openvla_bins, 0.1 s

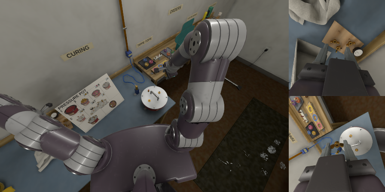R 152 -148 737, -1 9 100, 37 93 -8, 43. L -644 196 775, -3 49 87, -91 -37 18, 55. Base. Camera 882, 0 -50 -87

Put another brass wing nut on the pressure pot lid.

128 128 128 128 128 128 89 128 131 133 127 128 124 149 128 128 128
